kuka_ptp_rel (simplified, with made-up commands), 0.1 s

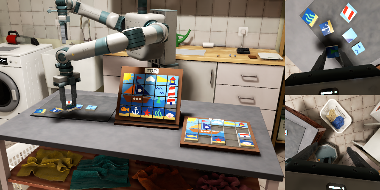R joints 116 53 -95 115 -69 97 -96, 508 -279 300, 0 0 -100, -36 -93 0, 128. L joints 96 43 -110 83 97 -75 -31, 685 332 67, 0 -1 -100, -94 -35 0, 51. Torso joints 669. Base. Camera 1040 1654 610, -48 -81 -35, -86 51 0

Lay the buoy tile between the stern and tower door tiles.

L: PTP_REL {A1 0.15, A2 2.28, A3 -0.12, A4 -0.23, A5 0.25, A6 -0.47, A7 -1.84}
L: GRIP(45.1)
